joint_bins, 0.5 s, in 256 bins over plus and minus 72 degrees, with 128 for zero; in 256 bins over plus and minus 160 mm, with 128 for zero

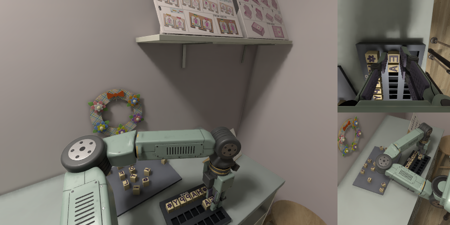R joints -2 103 82 119 74 90 -21, 437 -356 42, 0 0 -100, -99 12 0, 27. Torso joints 618. Base. Camera 235 -48 532, 78 -48 -41, -52 -85 0

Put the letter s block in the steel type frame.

127 130 124 126 124 131 132 65 128 128 128 128
